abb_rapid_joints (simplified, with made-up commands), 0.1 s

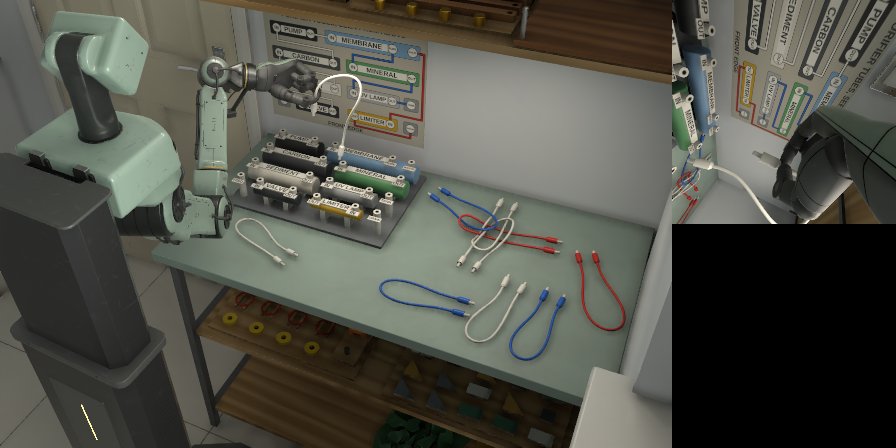R joints -24 41 98 -68 -90 -40, 714 20 313, 4 -95 -31, 100 5 -1, 0, tips 22 48 130, 26 65 130, 8 54 76, -14 52 67. Torso joints 557. Base. Camera -627 -809 1249, 65 39 -65, 48 -88 -4
MoveAbsJ [-24.3,41.3,97.7,-68.1,-90.3,-40.2], v10, fine, tool0;
g_MoveTo 0.0;
Set_thumb [22.3,48.1,129.7];
Set_index [25.6,65.2,130.2];
Set_middle [8.1,53.8,75.7];
Set_ring [-13.5,52.2,67.0];
Set_torso [556.8];
Set_base [0.0,0.0,0.0];

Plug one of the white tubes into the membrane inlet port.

Set_thumb [24.3,60.8,121.8];
Set_index [27.2,55.3,125.2];
Set_middle [8.0,53.9,76.2];
